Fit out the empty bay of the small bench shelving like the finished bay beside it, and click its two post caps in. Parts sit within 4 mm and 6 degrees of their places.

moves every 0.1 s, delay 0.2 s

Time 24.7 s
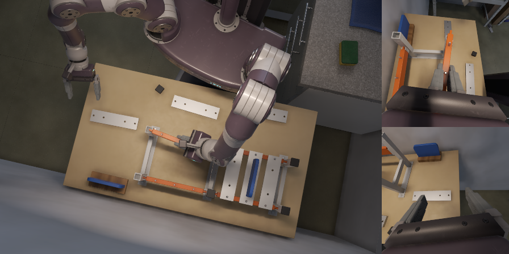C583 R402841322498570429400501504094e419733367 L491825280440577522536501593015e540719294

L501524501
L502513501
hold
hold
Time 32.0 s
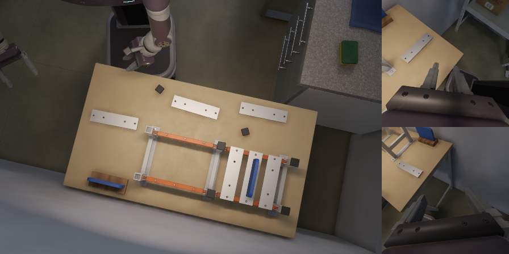C583 R344841339533570437411501454094e336733387 L441835352439576480470501595034e476724383

hold
hold
hold
L512501497500496500538
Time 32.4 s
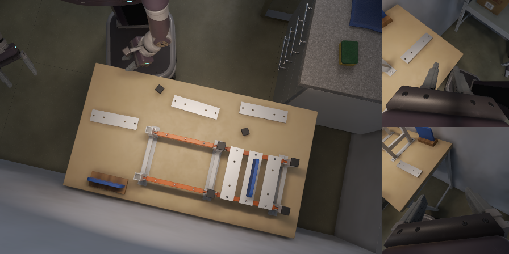C583 R343841339534570437411501454094e336733387 L440835352439577480470501596034e476724383

L523504493500491501500
L534506489499486501500
L542507487499483501500
L546508485500481500500
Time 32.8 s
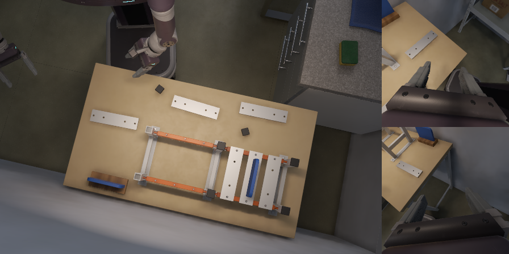C583 R343841339534570437411501454094e336733387 L447836349440576475462501593072e479725383

L547509485500481500500
L548508484499481500500
L548508485499481500500
L548509485499481500500
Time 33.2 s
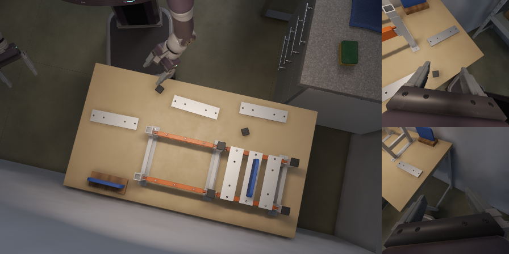C583 R343841339533570437411501454094e335733387 L467840343448575459439501579072e490729383

L548508485499480500500
L548508485499480500500
L548508485499481500500
L548508485499481500500
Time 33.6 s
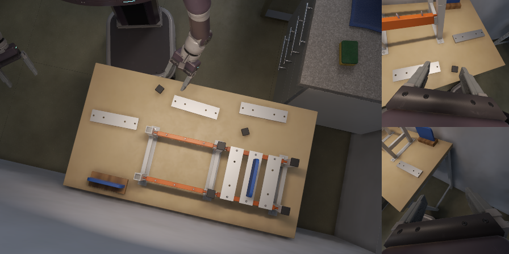C583 R343841339533570437411501454094e335733387 L487843336461574445419501558072e500733384

L549508486499480500500
L549508486499480499500
L549508486499481499500
L549508486499481499500
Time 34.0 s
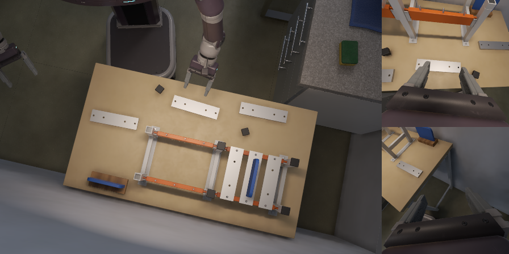C583 R343841339533570437411501454094e335733387 L508847329477573436406500534072e508738384

L549508486499480499500
L549508487499480500500
L549508487499481499500
L549508487499480499500
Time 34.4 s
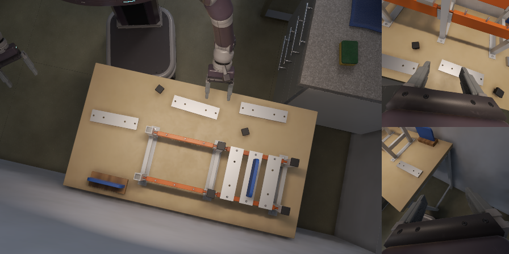C583 R343841339533570437411501454094e336733387 L529851323496572431400501506072e514744383

L548507488499480499500
L547507489499481499500
L545508489499480499500
L541507490499480499500
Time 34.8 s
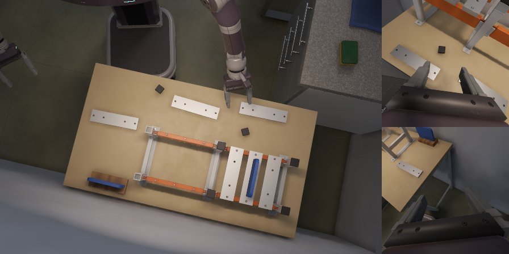C583 R343841339533570437411501454094e336733387 L550855317516571432402501478072e519752382

L535506492499481499500e502517492
L524504495499485498500e501512492
Re499500500 L515503497499490499500e498510495
Re499500499 L510502498499492499500e496509498
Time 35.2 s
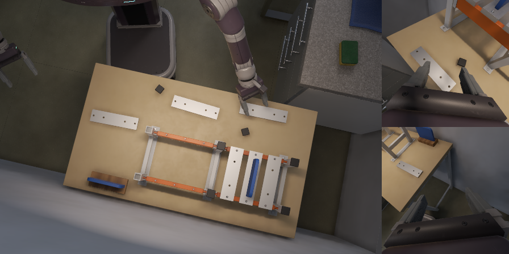C583 R344841339533570437411501454094e336733387 L567858313534570437412500452072e521759379

L510502497500492499500
L510502497500493499500
L509503499500493499500
L507502501499492499500
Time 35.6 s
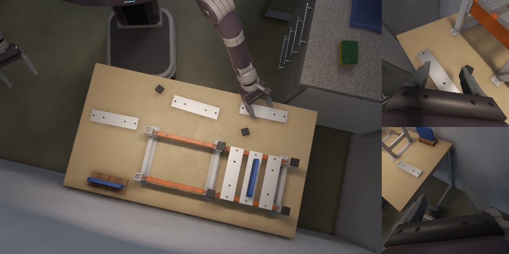C583 R343841339533570437411501454094e335733387 L572860312542570442418501442072e520764378

Re499500500 L505500501499492500500e475545522
L506500501500492500500
L508501501500491499500e495514499
L509502501499487498500e499504490
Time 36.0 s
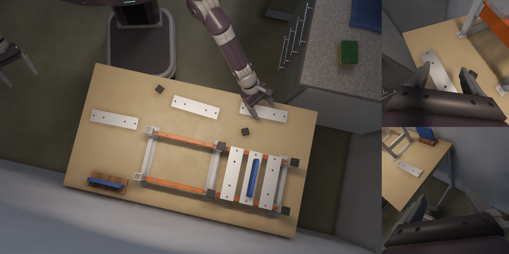C583 R343841339533570437411501454094e335733387 L574861312548569446425500434072e510781387

Re499500499 L509504501499483498500e497508488
L506504502499481498500e495510487
Re499500500 L503503503499481499500e495508487
L501505504499481499500e496507484
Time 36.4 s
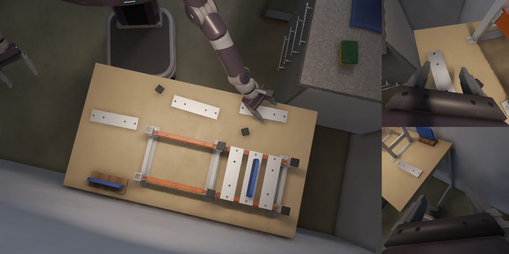C583 R344841339533570437411501454094e335733387 L578863312559568457441501420072e509786384

Re499500500 L502505503499481499500e498505482
Re499500499 L502505504499482499500e499506481
Re498500499 L501506504500483499500e499507482
Re498500499 L500512503500488499500e500511486
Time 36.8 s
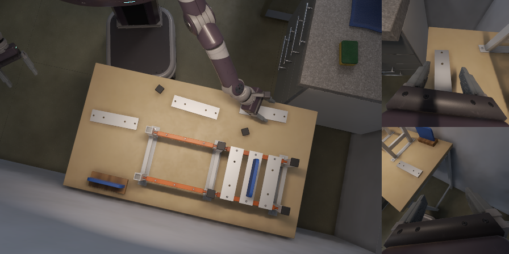C583 R343841339533570437411501454094e335733387 L579865313570567475466500406072e508788378

Re498500499 L499517502500494499500e501514490
L500512502e501509495
hold
hold
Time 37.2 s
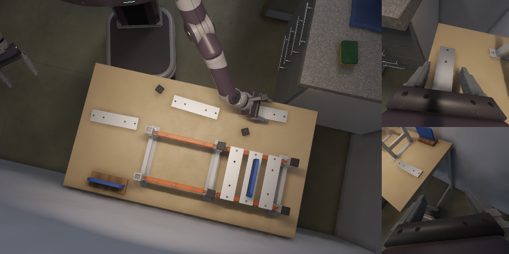C583 R343841339533570437411501454094e334733386 L579872314573566486480501402072e508793372

L499499501
hold
hold
hold
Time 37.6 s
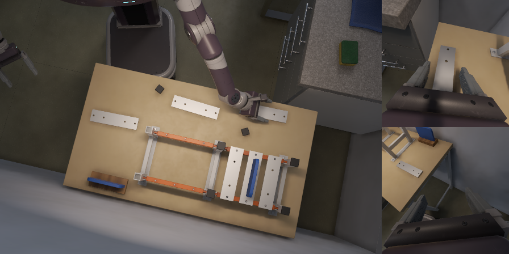C583 R343841339533570437411501454094e334733386 L579872314573566485480500402072e508793371

hold
L499499501
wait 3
L499505500499500500500
L499510500498500501500
